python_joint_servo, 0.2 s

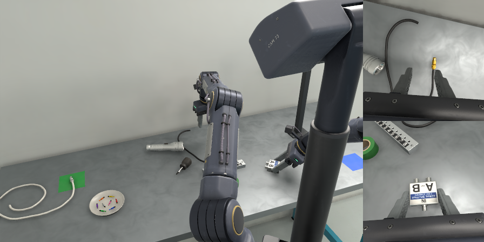R joints -17 61 3 74 26 42 89, 553 114 20, -1 64 -77, 100 1 0, 54. L joints 0 56 -46 43 15 71 20, 643 440 99, 13 13 -98, 73 -69 0, 44. Torso joints 491. Camera -459 33 802, 78 37 -50, 40 -92 -6
right.servo_j([-0.292, 1.071, 0.044, 1.284, 0.449, 0.734, 1.548])
right.gripper.move(0.054)
left.servo_j([-0.004, 0.977, -0.798, 0.756, 0.267, 1.238, 0.343])
left.gripper.move(0.044)
torso.move(0.491)

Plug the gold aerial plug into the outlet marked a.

right.servo_j([-0.294, 1.070, 0.043, 1.285, 0.448, 0.732, 1.548])
right.gripper.move(0.044)
left.servo_j([0.013, 1.069, -0.779, 0.663, 0.279, 1.250, 0.400])
